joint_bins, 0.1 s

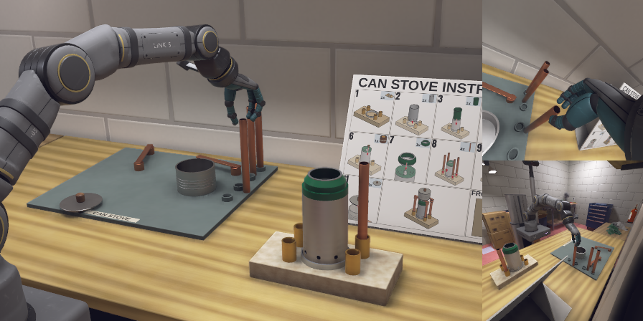R joints 2 47 -15 51 4 42 22, 698 -106 184, 11 8 -99, 87 -49 6, 26, tips 13 20 104, 18 58 105, 3 58 105. Torso joints 525. Base. Camera -420 -670 573, 83 43 -36, 44 -90 -5

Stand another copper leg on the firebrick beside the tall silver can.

128 128 128 128 128 128 128 55 128 129 128 128 127 128 128 126 128 128 128 128 128
